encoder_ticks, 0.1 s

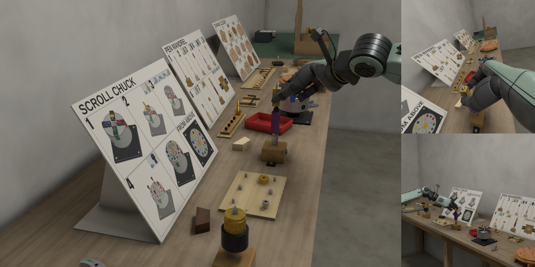R joints 26 0 102 -38 -56 110, 559 -344 177, 74 -25 -63, -34 -94 -3, 5, tips 20 39 148, 22 71 150, 8 54 76, -14 52 67. Torso joints 785. Base. Camera 768 598 468, -1 -92 -38, -100 2 -2
2346,2050,3212,1613,1406,3303,5,20,39,148,22,71,150,8,54,76,-14,52,67,785,0,0,2048

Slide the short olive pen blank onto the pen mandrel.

2338,2048,3211,1607,1402,3311,0,23,55,143,24,56,145,8,54,76,-14,51,68,785,0,0,2048
